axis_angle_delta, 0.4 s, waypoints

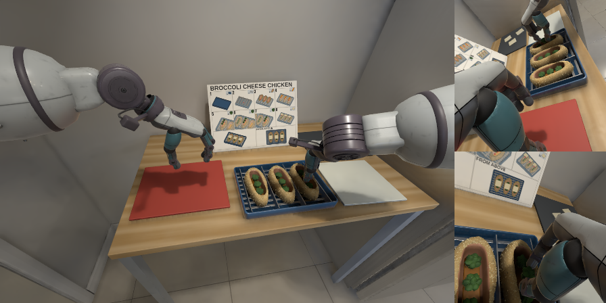R 620 -351 935, 0 0 -100, 85 -52 0, 9, tips 22 38 154, 23 79 155, 9 55 80. L 639 35 1029, -1 1 -100, -29 96 1, 67, tips 22 -14 153, 30 -101 155, 6 -102 155. Base. Camera 233 -13 1367, 78 -11 -61, -14 -99 0

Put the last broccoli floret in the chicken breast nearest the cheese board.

right position: 0.0 0.0 0.0; rotation: 0.09 -0.40 -0.91 0.1; gripper: 1.0; thumb: 0.0 -0.1 0.0; index: 0.0 0.1 0.0; middle: 0.0 -0.1 0.0
left position: 0.0 0.0 0.0; gripper: 6.8; thumb: 0.0 0.0 0.0; index: 0.0 0.0 0.0; middle: 0.0 -0.1 0.0
base: 0.0 0.0 0.0
